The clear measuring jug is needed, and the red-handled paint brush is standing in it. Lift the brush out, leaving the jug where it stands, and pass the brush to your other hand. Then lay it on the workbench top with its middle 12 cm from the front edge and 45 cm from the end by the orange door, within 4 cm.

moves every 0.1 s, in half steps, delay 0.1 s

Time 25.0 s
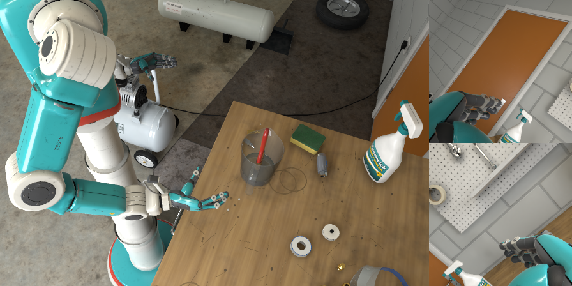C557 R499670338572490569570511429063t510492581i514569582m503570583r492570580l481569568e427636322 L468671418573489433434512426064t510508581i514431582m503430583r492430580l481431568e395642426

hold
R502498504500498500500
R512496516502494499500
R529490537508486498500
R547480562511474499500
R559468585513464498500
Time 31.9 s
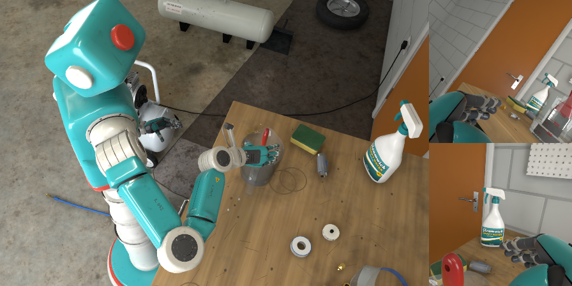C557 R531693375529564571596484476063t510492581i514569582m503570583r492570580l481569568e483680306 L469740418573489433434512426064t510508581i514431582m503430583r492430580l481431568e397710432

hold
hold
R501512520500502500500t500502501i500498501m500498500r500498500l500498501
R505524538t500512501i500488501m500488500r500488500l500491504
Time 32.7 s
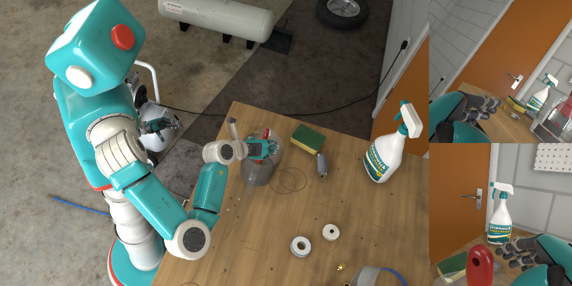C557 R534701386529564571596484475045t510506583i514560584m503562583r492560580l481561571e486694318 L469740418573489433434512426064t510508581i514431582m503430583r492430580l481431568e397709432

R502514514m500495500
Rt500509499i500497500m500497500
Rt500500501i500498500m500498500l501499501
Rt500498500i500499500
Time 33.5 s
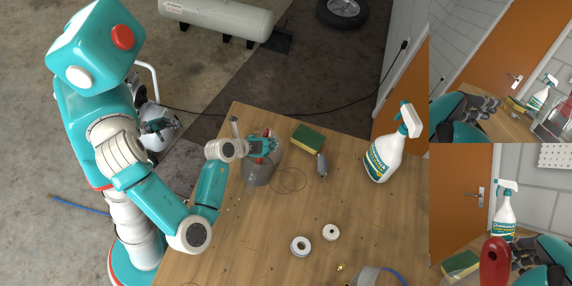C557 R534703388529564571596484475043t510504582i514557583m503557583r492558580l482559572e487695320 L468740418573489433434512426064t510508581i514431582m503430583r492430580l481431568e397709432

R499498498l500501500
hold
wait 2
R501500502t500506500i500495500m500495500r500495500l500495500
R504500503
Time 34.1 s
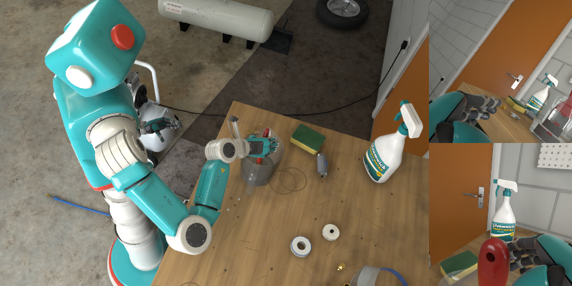C557 R535703388529564571596484475041t510505582i514556583m503556583r492557580l482558572e487695320 L468740418573489433434512426064t510508581i514431582m503430583r492430580l481431568e397709432

R502500504t500506500i500495500m500495500r500495500l500495500
R498500501497502499500t500505500i500495500m500495500r500495500l500495500
Rt500504500i500495500m500495500r500495500l500494500
R497498499500500500500t500504500i500495500m500495500r500495500l500495500
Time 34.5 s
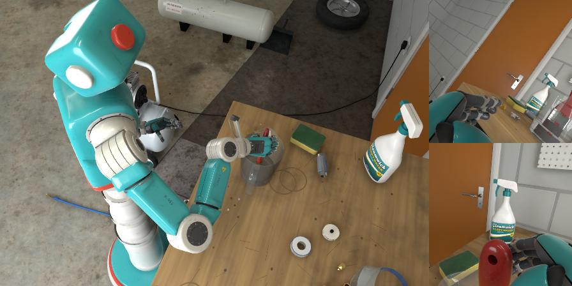C557 R535703388530565570595483475027t510512582i514549583m503549583r492550580l482551572e487696320 L469740418573489433434512426064t510508581i514431582m503430583r492430580l481431568e397709432

Rt500504500i500495500m500495500r500495500l500495500
Rt500504500i500495500m500495500r500495500l500495500
Rt500504500i500495500m500495500r500494500l500495500
Rt500504500i500495500m500495500r500494500l500495500
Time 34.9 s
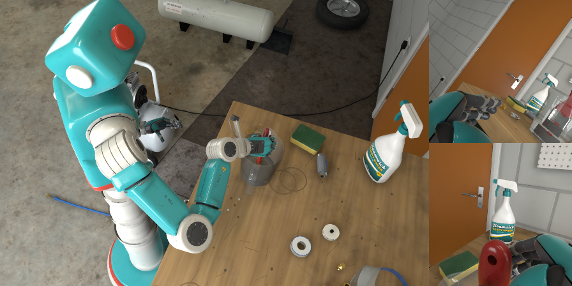C557 R535703388530565570595484475016t510517582i514543583m503543583r492543581l482544572e487696320 L468740418573489433434512426064t510508581i514431582m503430583r492430580l481431568e397709432

Rt500504500i500495500m500495500r500494500l500495500
Rt500504500i500494500m500495500r500494500l500495500
Rt500499500i500499500m500494500r500494500l500495500
R498496501t500508498i500496498m500498499l500495500
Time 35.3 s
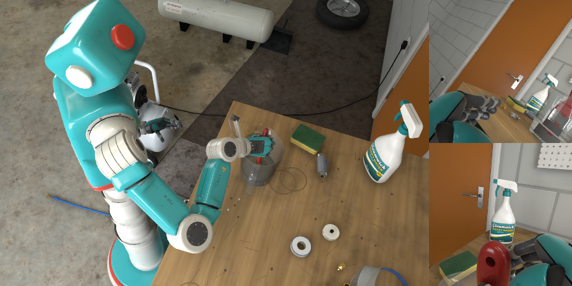C557 R535703388530565570595484475012t510517583i514540584m503538584r492536581l481538572e487696320 L468740418573489433434512426064t510508581i514431582m503430583r492430580l481431568e397709432

R498476501500496500500t502520493i499491496m500497498
R499452498502492499500t503529486i499486494m500496496r501496498
R501428497502488499500t503528485i499485493m500494496r501495498
R501410497502486499500t502527486i500483492m501492496r501494497l501499500e530452492
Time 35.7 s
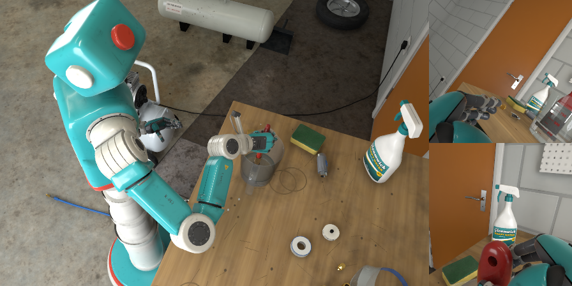C557 R536694388526564572597484480009t512521582i514540583m502538582r492535581l481535572e490691319 L469740418573489433434512426064t510508581i514431582m503430583r492430580l481431568e397709432

R500398496502484499500t501526487i499482492e531446496
R500392496502484499500e529448501
R499394494502486504500
R495402489502490508500
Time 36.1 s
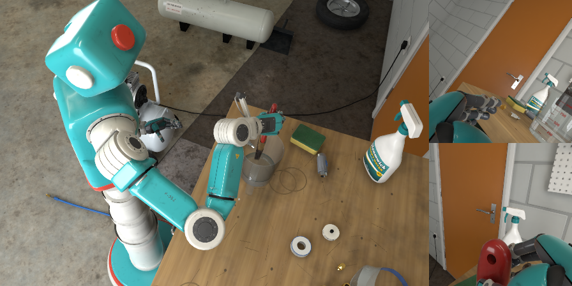C557 R536671387517564575598485490009t512520582i514539583m503538582r492534581l482534572e496680319 L469740418573489433434512426064t510508581i514431582m503430583r492430580l481431568e397709432

R487436482502500519500
R482472476502512528500
R479494475504518531500
R478506473502520532500
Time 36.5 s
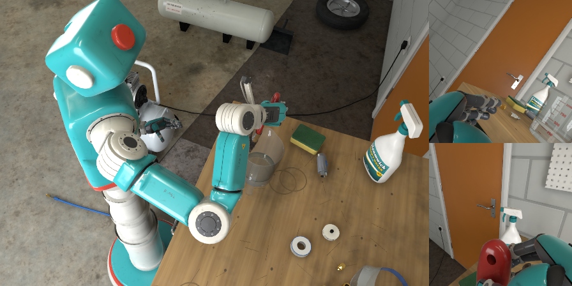C557 R533663382510564576599503484009t512520582i514539583m503538582r492534581l482534572e498674320 L468740418573489433434512426064t510508581i514431582m503430583r492430580l481431568e397709432

R478512473502520532500t500527486i499484492m500493497 L505492502501502506500
R479514475501520530500 L511482504503506512500
R480518476501522530500 L516474506503508516500
R479520475501522530500 L520468506502510519500
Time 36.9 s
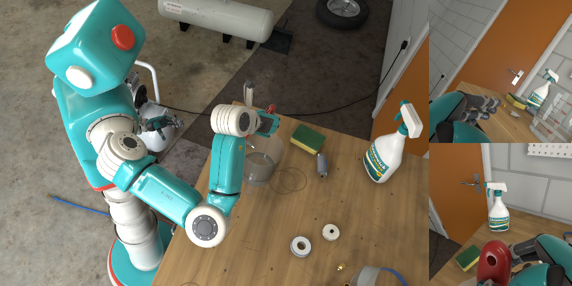C557 R529666377507565576592526470009t511520582i514539583m503538583r492534581l482534572e497673317 L471737418571496430430508429064t510508581i514431582m503430583r492430580l481431568e395707435

R479522475504522531500 L525462506504510522500
R479524475504520531500 L528458507505512524500
R481526474503520530500 L529458506506514526500
R481528474503522530500 L529458504506514526500
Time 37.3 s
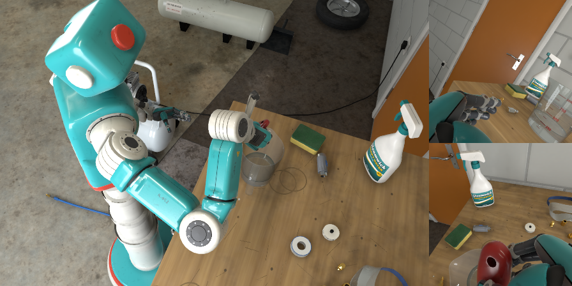C557 R525672371504564577577546457009t511520582i514539583m503538583r492535581l482534572e494673313 L477729420564511424424497435064t510508581i514431582m503430583r492430580l481431568e394703442

R479528475504522531500 L528458502506512526500
R479530475504522531500 L526460499506512526500
R479532475503522530500 L524462491506512526500
R478532473503522530500e472482469 L523464487506514526500
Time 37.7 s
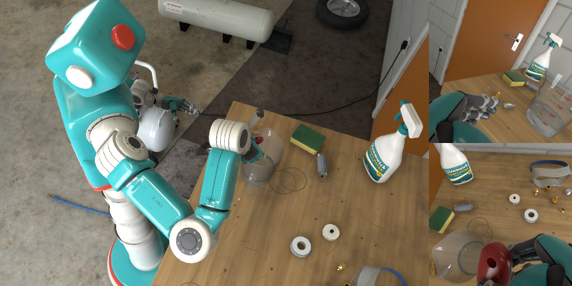C557 R521679366502563578557563447009t511520582i514539583m503538583r492535581l482534572e490672308 L483720419553526419420485442064t510508581i514431582m503430583r492430580l481431568e399701449

R478532473503522530500 L520468482507514528500
R480534472506522531500 L517470476507512528500
R479538475506522531500t500527486i499485494r501493497 L517470470506512526500
R479538475505522529500 L514474464504514527500
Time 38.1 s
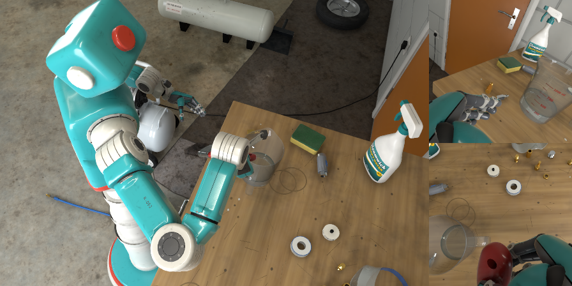C557 R517687360502560580531576443009t510520582i513539583m503538583r492535581l482534572e481662301 L487714413538539416419471449064t510508581i514431582m503430583r492430580l481431568e409703453

R478538473505522529500 L511476459505514529500
R478540473507524528500i502484492r501493496 L511478453507514528500
R479542475507524528500 L509480449506512526500
R479542475507524528500 L507482446506512526500
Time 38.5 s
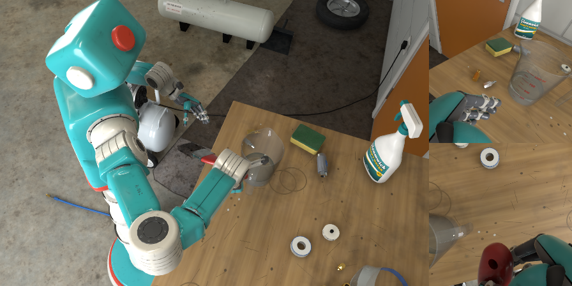C557 R513695355504557582504582443009t510520582i512538583m503538583r491535581l482534572e475650299 L490710403521549415422456456064t510508581i514431582m503430583r492430580l481431568e426706451

R478544473507522528500 L506482444506514526500
R479544475507522528500i501485494 L506482444506514526500
R480544476507524528500 L504484449505512524500
R481544478506522526500 L503486456506510522500
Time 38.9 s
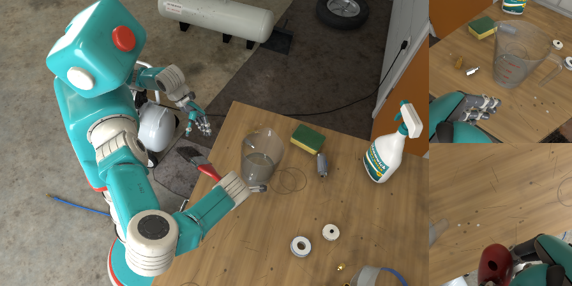C557 R510705349507553584477583450009t510520582i514538583m503538583r491535581l482534572e473649299 L491706391502555416428443461064t510508581i514431582m503430583r492430580l481431568e444706443

R482538482506518522500 L502488463504508518500
R484530485503514516500i499486494 L501490471502506513500
R488516493502508508500 L499494485501504506500
hold
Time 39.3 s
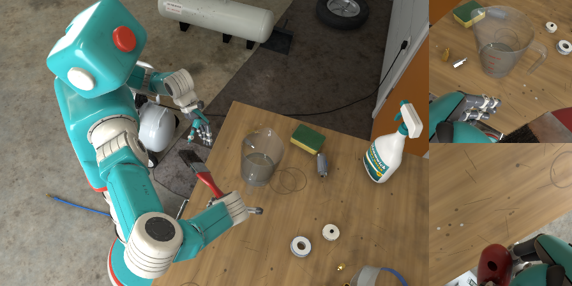C557 R507712346510551585462581455009t509520582i513538583m503538583r491535581l482534572e474650299 L492705385493556418432437463064t510508581i514431582m503430583r492430580l481431568e452704438

hold
hold
hold
R498500501501500502500
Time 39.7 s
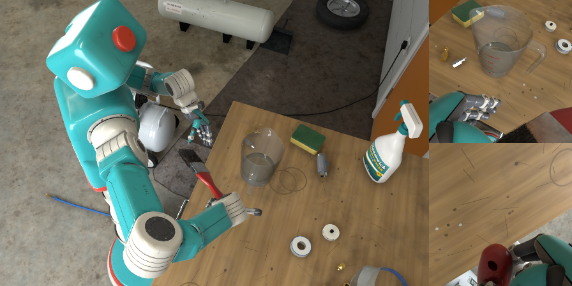C557 R507712346510551585462581455009t509520582i513538583m503538583r491535581l482534572e474650299 L492705385493556418432437463064t510508581i514431582m503430583r492430580l481431568e452704438

hold
L496498500
hold
hold
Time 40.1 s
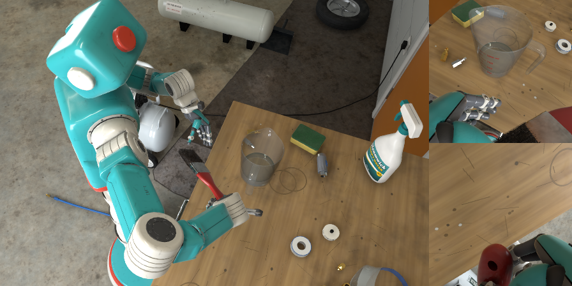C557 R507712346509551585461581456009t509520582i513538583m503538583r491535581l482534572e474650299 L492704385493556418432437463064t510508581i514431582m503430583r492430580l481431568e452704438

L496500502
hold
L496506491e504492503
L496520469499502503500e511488499
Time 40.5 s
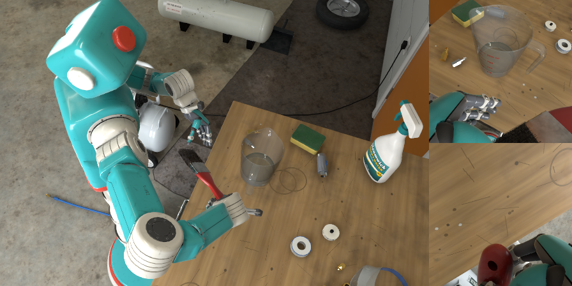C557 R507712346509551585461581456009t509520582i513538583m503538583r491535581l482534572e474650299 L492705384493557418432437463064t510508581i514431582m503430583r492430580l481431568e452704438

L495530453500504504500e517488494
L493534448e514498482
L494532454
L493526461
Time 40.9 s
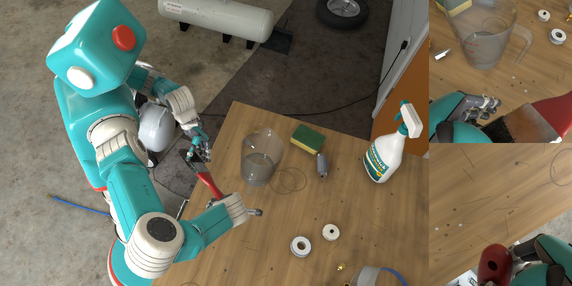C557 R507712346509551585461581456009t509520582i513538583m503538583r491535581l482534572e474650299 L491712373490556418432436464064t510508581i514431582m503430583r492430580l481431568e454703435

L493518477
L496506491
hold
hold
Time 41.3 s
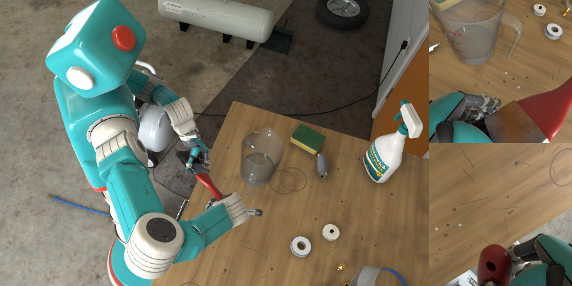C557 R507712346509551585461581455009t509520582i513538583m503538583r491536581l482534572e474650299 L491715370490556418432436464064t510508581i514431582m503430583r492430580l481431568e454705433

Rt503528486 L495498498502498499500t500495501i500504501m500506500r500506500l500504502
L492496497502494499500t500488501i500512501m500512500r500512500l500509504
Lt500487500i500513500m500512500r500512500l500502501
L496498500t500490500i500510500m500511500r500511500l500496498
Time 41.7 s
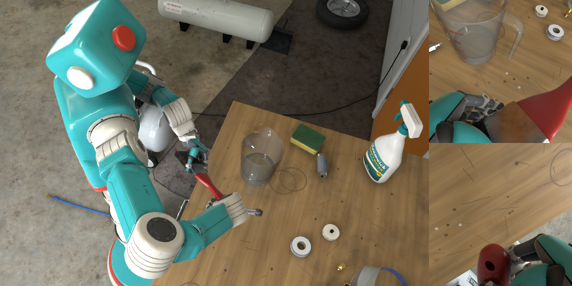C557 R507712346509551585461581455009t510520582i513538583m503538583r491535581l482534572e474650299 L490714370492557418433436462049t510499582i514441583m503441583r492441580l481437570e454705432

Lt500503500i500497500m500505500r500505500
Lt500493500i500502500m500501500r500503500l500499500
Lt500479499i500509500m500501500l501500500
Lt501468495i500515499m500505499l500501500
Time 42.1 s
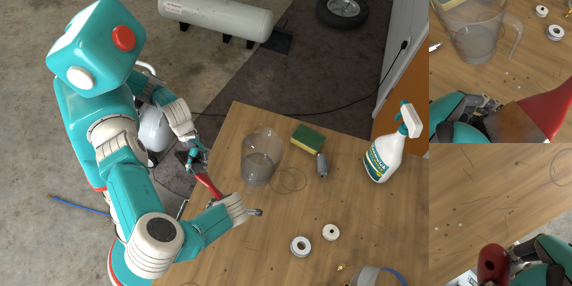C557 R507712346509551585461581455009t509520582i513538583m503538583r491535581l482534572e474650299 L490714370492557418433436462046t510498582i514441583m502443583r492445580l482432568e454705432

Lt502468494i499516499m500507499r500504499l500501501
Li499517498r500505499l499501501
Rt502522491i500489496m499494498r501494497 Lt502470494
R496496497t500508498i500496499m500498499r500498499
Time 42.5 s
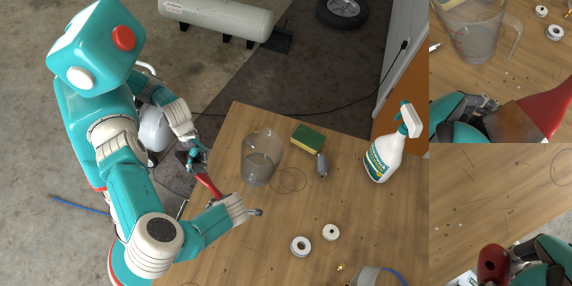C557 R507712346509551585462581456009t509519582i513538583m503538583r491536581l482534572e474650299 L490714370492557418433436462044t510497582i514442583m502444583r491446580l481431568e454705432

R495494494t500499500i500501500m500501500r500501500l500501500 Ll500502501
R496488487t500497500i500503500m501503500r500503500l500503500
R495482476t500496500i500505500m501505500r500505500l500504500 L496500502503498501500
R494474461499500498500t500486499i500517499m501516500r500519500l500517501
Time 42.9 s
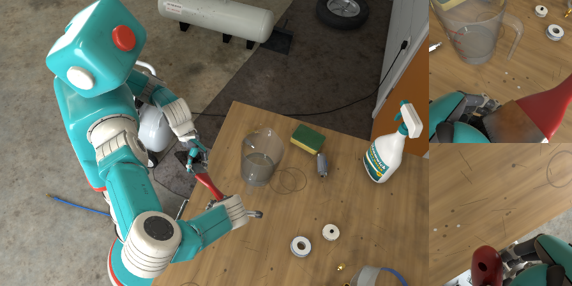C557 R507710343509551585461581456016t509516582i513542583m503541583r491539581l482536572e472648299 L490714370492558419433436461044t510497583i514441583m502445583r491446580l482433568e454705432

R502470453496500497500t501483499i500521499m500518500r500520500l499525499 L498500501502500499500
R534476459492500493500t501488499i500515499m499516499r501514500l500518499 L503504496504504494500
R568486472487498486500t500495500i501506500r501509499l500511497 L506510490507506488500
R584494486484496485500 L511516486511508481500i500518498r501505500l499499500
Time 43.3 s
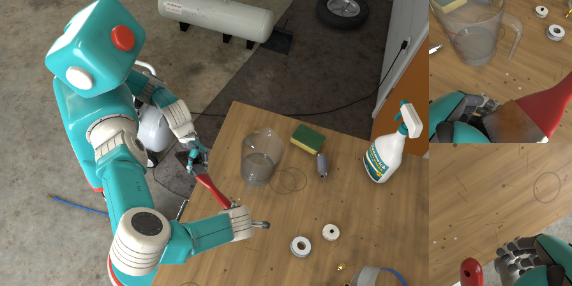C557 R514705334511555582466580451050t510501582i513561583m503561583r491559581l482559572e472647299 L491716369493561421430441461044t511496583i513441583m502445583r491446580l482433568e455704431

R582496494484498485500m500501500l500503499 L515520484514512478500
R567498497487500486500 L516524481517514474500
R550498498490500489500 L516526479519514471500
R526500499494500492500 L516526479518514469500t500470493l500502501
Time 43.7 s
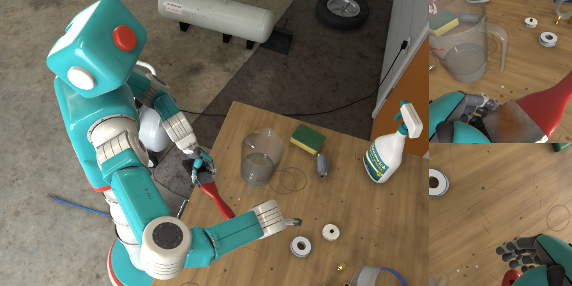C557 R530705333515562577474578443051t509501582i514561583m503562582r492562580l481562571e479659300 L495721364498571429417460462044t511497583i514441583m502445583r492447580l481432568e456704428

L518528478518514469500
R496498502 L518528478519514471500
L518528478519514471500t499471493l500499500
L519528480518514469500e512494479
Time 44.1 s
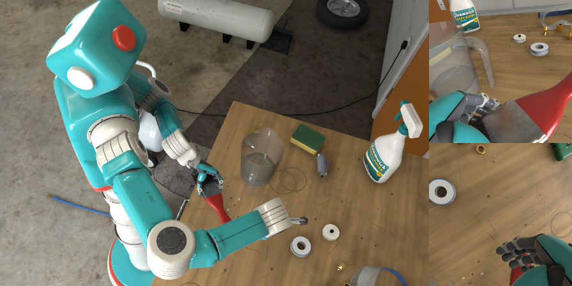C557 R532705333517563576475577442051t509501582i514561583m503562582r492562580l481562571e480661300 L500728360508579440407485468044t511497582i514441583m502445583r492447580l481432568e458704423

L517530481518514469500e508496476
L517538481517514472500m501505499l500502501e493508468
L514546482517512474500e485514463
L509554487513508481500e478518464
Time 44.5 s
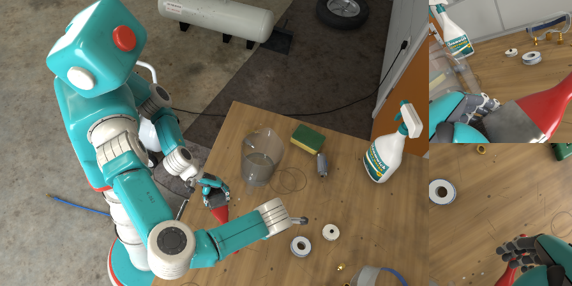C557 R532705333517563576475578442051t509501582i514561583m503562582r492562580l481562571e480661300 L505737355520584449403509477044t510497582i514442583m502445583r492447580l481433568e457705417

L504558494508506489500e477516467
L499550498e485510474
L498534501499500498500
L498516501
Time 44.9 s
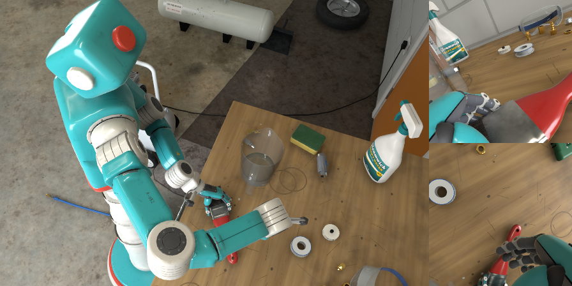C557 R532706333517563576475578442051t509501582i514561583m503562582r492562580l481562571e480661300 L506748354523585452403515480044t510497582i514442583m502445583r492447580l481433569e453708412

L496504502
hold
hold
hold
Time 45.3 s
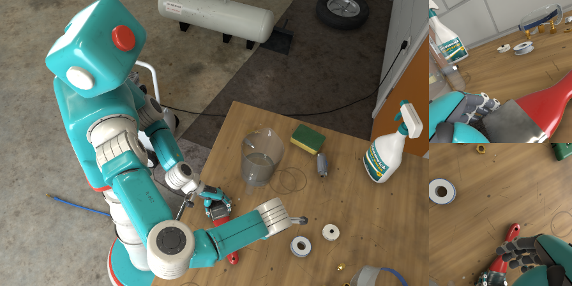C557 R532705333517563576476578442051t509501582i514561583m503562582r492562580l481562571e480661300 L506748354523584451403515480044t511497582i514441583m502445583r492447580l481433569e453708412

Lt497470494m501505499l500501500
R494498501
R492498502
hold
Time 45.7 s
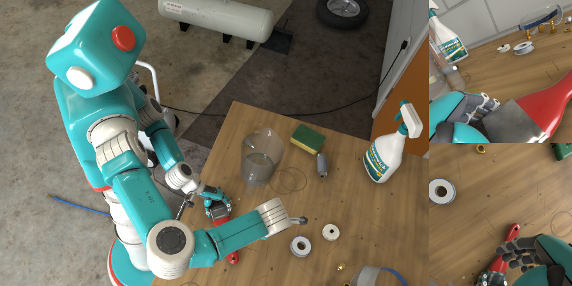C557 R531705333517562576475578442051t509501582i514561583m503562582r492562580l481562571e480660300 L506748354523584451403515480044t511497582i514442583m503445583r492447580l481434569e453708412

hold
hold
L495502504t498484499i500509500m501502500r500502500
Lt501500500i500500501m500501500r500500501
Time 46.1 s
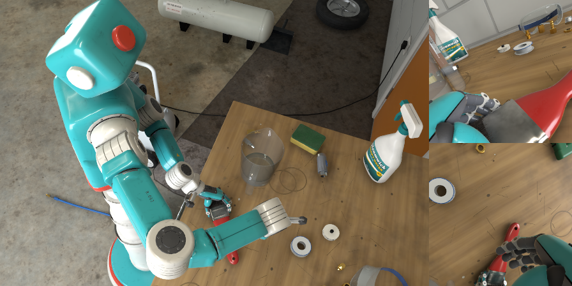C557 R531705333517562576475578442051t509501582i514561583m503562582r492562580l481562571e480660300 L506748354523584451403515480044t512497582i514441583m503445583r493447580l481434569e453708412

L495502504t500502500i500498500m500498500r500498500l500498499
R496498502500500500500 L495500507t499504500i500496500m500496500r500495500l500496498
L493486512t498509499i500491499m500488500r499486500
L489470519t496512498i500491499m500484499r499482499
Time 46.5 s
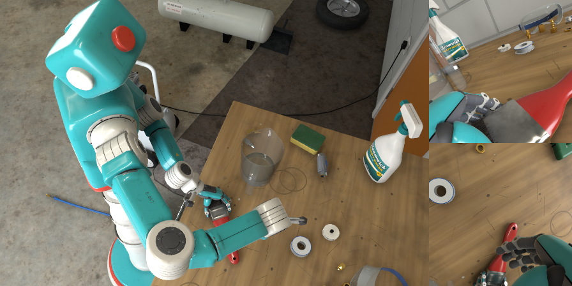C557 R531705333516562576475578442051t509501582i514561583m503562582r492562580l481562571e480661300 L506747355523584452403515480056t512503582i514436583m503439583r493440581l482431567e452708414

L484454527496496500500t498507498m500489499r499489499l500501500
R494498501 L481446534489494501500t499501500m500497500
L479448535481488502500e492500544
L480454532475482503500t500498501
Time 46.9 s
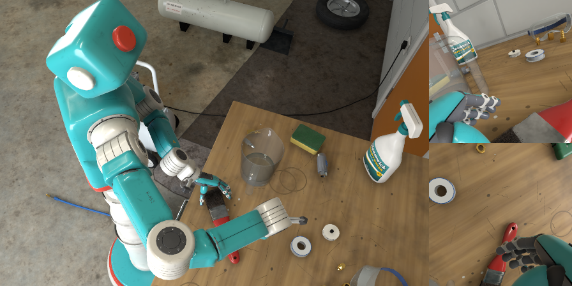C557 R531705333516562576475578442051t509501582i514561583m503562582r492562580l481562571e480660300 L502737362525581446404512474064t510509581i514430582m503430583r492429580l482432567e451709423

L482460531473480504500r500500501
L483466528473482504500
L485474525477486502500
L487480519481488502500
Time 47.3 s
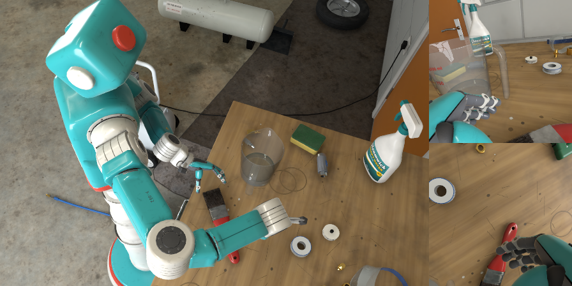C557 R531705333516562576475578442051t509501582i514561583m503562582r492562580l481562571e480660300 L499729367530570435408503460064t510508581i514430582m503430583r492429581l482432567e445711429

L492488511
L495494504496498500500
hold
hold
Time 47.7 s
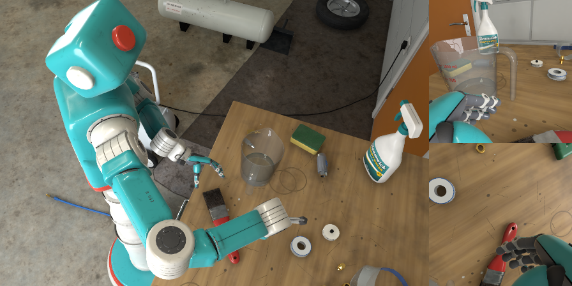C557 R531705333516562576475578442051t509501582i514561583m503562582r492562580l481562571e480660300 L499727369532567433410500457064t510508581i514430582m503430583r492429581l482432567e444711430

hold
hold
hold
hold
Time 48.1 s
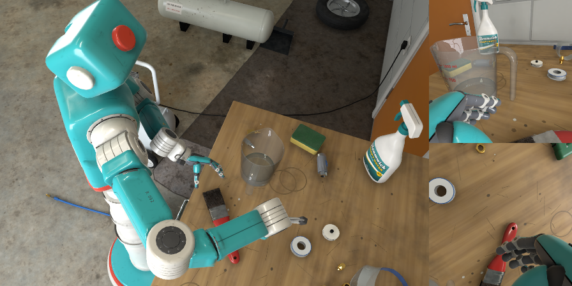C557 R531705333517562576475578442051t509501582i514561583m503562582r492562580l481562571e480660300 L499727369532567433410500457064t510508581i514430582m503430583r492429581l482432567e444711430

hold
hold
hold
hold
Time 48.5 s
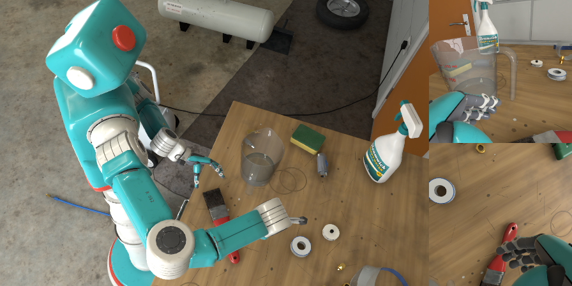C557 R531705333517562576475578442051t509501582i514561583m503562582r492562580l481562571e480660300 L499727369532567433410500457064t510508581i514430582m503430583r492429581l482432567e444711430

hold
hold
hold
hold
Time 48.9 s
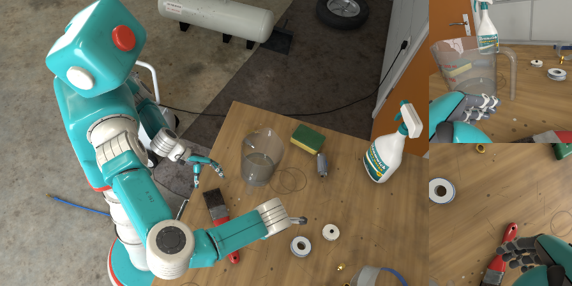C557 R531705333517562576475578442051t509501582i514561583m503562582r492562580l481562571e480660300 L499727369532567433410500457064t510508581i514430582m503430583r492429581l482432567e444711430

done
